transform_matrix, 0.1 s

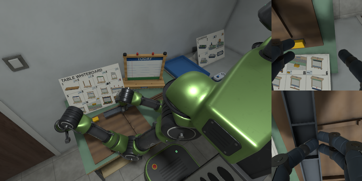R 475 257 88, 4 0 -100, -100 5 -4, 0, tips 0 -5 143, 12 9 146, -12 9 146. L 441 574 162, 30 -15 -94, 31 95 -6, 72, tips 0 45 146, 12 -44 147, -12 -44 147. Base. Camera -45 468 874, 58 -35 -73, -51 -86 1
right matrix: -0.047 -0.998 0.041 0.475 -0.999 0.047 -0.005 0.257 0.003 -0.041 -0.999 0.088; gripper: 0.000; thumb: 0.000 -0.005 0.143; index: 0.012 0.009 0.146; middle: -0.012 0.009 0.146
left matrix: -0.903 0.310 0.298 0.441 0.275 0.949 -0.152 0.574 -0.330 -0.055 -0.942 0.162; gripper: 0.072; thumb: 0.000 0.045 0.146; index: 0.012 -0.044 0.147; middle: -0.012 -0.044 0.147
base: 0.000 0.000 0.000

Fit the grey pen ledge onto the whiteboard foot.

right matrix: -0.111 -0.992 0.062 0.483 -0.994 0.111 -0.016 0.188 0.009 -0.064 -0.998 0.090; thumb: 0.000 0.010 0.135; index: 0.012 -0.006 0.139; middle: -0.012 -0.006 0.139
left matrix: -0.903 0.309 0.298 0.441 0.275 0.949 -0.152 0.574 -0.330 -0.055 -0.942 0.162; gripper: 0.073; middle: -0.012 -0.045 0.147
